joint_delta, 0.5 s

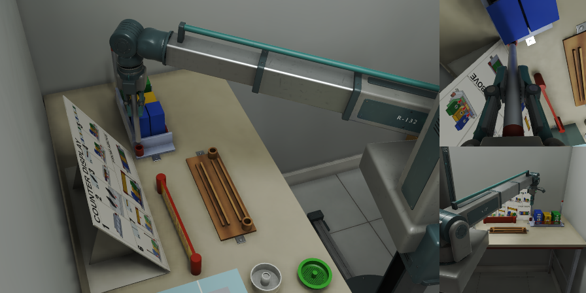R joints -69 95 200 200 0 -96 -100, 358 797 1032, -1 0 -100, -19 -98 0, 15. Torso joints 691. Base. Camera -703 764 1963, 69 -13 -71, -15 -99 4

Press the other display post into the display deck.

R500488499499500514500485 B500500500
